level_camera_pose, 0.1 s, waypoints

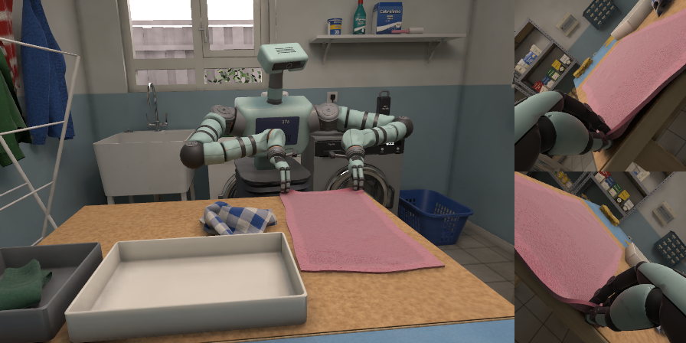R 82 322 993, 3 96 -27, 11 -28 -96, 0, tips 14 40 104, 18 53 106, 3 51 105. L 320 326 1005, -3 94 -35, 8 35 93, 0, tips 13 -44 103, 18 -57 105, 3 -55 104. Base. Camera 1161, -1 25 97, 100 2 0
R521581498503596473511472404000t500500500i500500500m500500500 L580581501497594465508535593000t500500500i500500500m500500500 B500500500

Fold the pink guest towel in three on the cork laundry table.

R521575496503596473511472405000t502520490i499484494m500493497 L580576499497594465508535593000t502487494i500509498m500502499
